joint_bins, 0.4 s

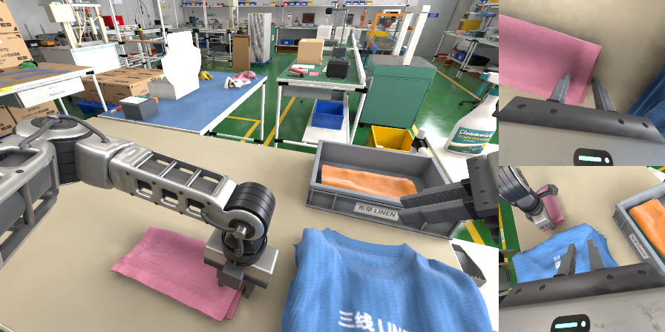R joints 72 58 -59 117 -76 64 -22, 423 -106 212, 19 70 -69, 97 -23 3, 22. L joints 84 37 -102 123 -103 87 88, 331 135 16, 0 14 -99, 1 -99 -14, 42. Torso joints 356. Base. Head 20 34. Camera 122 30 447, 77 28 -57, 34 -94 0

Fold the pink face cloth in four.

128 128 128 128 128 128 128 52 128 133 128 130 128 128 125 66 128 128 128 128 128 128
